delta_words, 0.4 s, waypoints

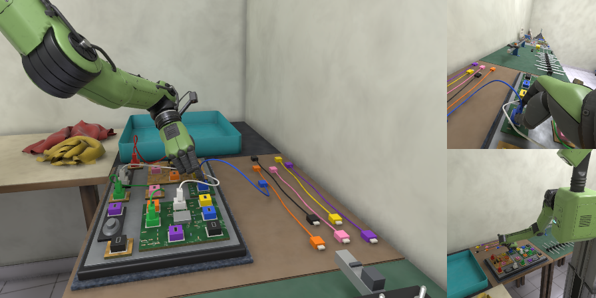R -62 287 658, 39 92 3, 13 -3 -99, 5, tips 15 33 124, 16 61 125, 7 45 63, -10 43 56. Base. Camera 359, 0 32 95, 100 1 0

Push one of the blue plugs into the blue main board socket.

R right 1 down 10 near 2 tipnear 1 ccw 2 tipleft 2 close 5t503535483i506467482m500500500r500499500 B500500500
